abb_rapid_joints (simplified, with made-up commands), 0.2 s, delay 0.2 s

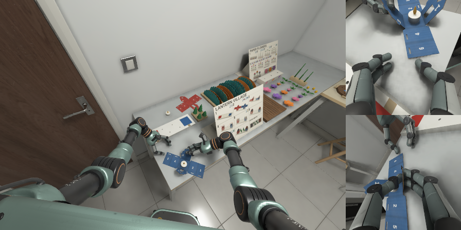R joints 21 -1 53 55 -88 20, 477 -36 50, -13 83 -54, 82 -22 -52, 0, tips 0 -7 144, 12 6 146, -12 5 145. L joints 27 2 45 44 -88 -36, 495 103 21, -18 -67 -72, -91 39 -14, 50, tips 0 34 145, 12 -33 147, -12 -33 147. Torso joints 838. Base. Camera 130 10 795, 64 8 -77, 13 -99 0
T_ROB_R: MoveAbsJ [20.7,-0.8,52.8,55.4,-87.7,20.2], v10, fine, tool0;
T_ROB_R: g_MoveTo 0.0;
T_ROB_R: Set_thumb [0.0,-6.7,144.2];
T_ROB_R: Set_index [11.5,5.5,146.3];
T_ROB_R: Set_middle [-11.5,5.1,145.4];
T_ROB_L: MoveAbsJ [27.1,2.3,45.0,43.9,-88.0,-36.1], v10, fine, tool0;
T_ROB_L: g_MoveTo 49.7;
T_ROB_L: Set_thumb [0.0,34.1,145.3];
T_ROB_L: Set_index [11.5,-32.6,146.7];
T_ROB_L: Set_middle [-11.5,-32.7,146.7];
Set_torso [837.6];
Set_base [0.0,0.0,0.0];

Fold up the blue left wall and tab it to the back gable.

T_ROB_R: MoveAbsJ [18.1,-0.6,56.5,56.0,-86.7,18.2], v80, fine, tool0;
T_ROB_R: Set_thumb [0.0,6.4,137.2];
T_ROB_R: Set_index [11.5,-6.5,140.3];
T_ROB_R: Set_middle [-11.5,-5.0,141.4];
T_ROB_L: MoveAbsJ [26.9,2.3,45.2,44.0,-87.9,-36.3], v10, fine, tool0;
T_ROB_L: g_MoveTo 50.7;
T_ROB_L: Set_thumb [0.0,34.1,145.5];
T_ROB_L: Set_index [11.5,-32.3,146.6];
T_ROB_L: Set_middle [-11.5,-32.0,146.6];
